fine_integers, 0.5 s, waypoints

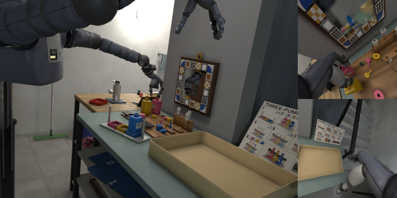R 611 -151 507, 0 0 -100, 100 0 0, 96, tips 15 -12 123, 21 106 124, 4 106 125, -13 107 122, -28 104 102. L 530 567 162, 0 0 -100, -86 -50 0, 39, tips 14 -19 125, 24 -73 125, 7 -74 125, -10 -40 66, -21 -39 60. Base. Camera 488 -904 456, 0 98 -22, 99 2 12
61097,-15100,50721,22210,22213,-1,9600,1496,-1204,12306,2111,10565,12424,396,10633,12532,-1253,10668,12163,-2814,10435,10223,53035,56670,16190,27222,-15621,12,3935,1444,-1942,12453,2403,-7330,12537,669,-7423,12533,-1004,-4033,6611,-2110,-3927,5969,0,0,0

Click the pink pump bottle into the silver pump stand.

61101,-15088,50702,22210,22218,-8,9600,1492,-1200,12307,2112,10562,12425,393,10631,12533,-1256,10666,12164,-2816,10434,10224,54842,64066,15409,28617,-12961,-11,3941,1456,-1951,12455,2402,-7325,12531,673,-7425,12534,-1011,-3998,6555,-2079,-3932,5976,1,0,-3
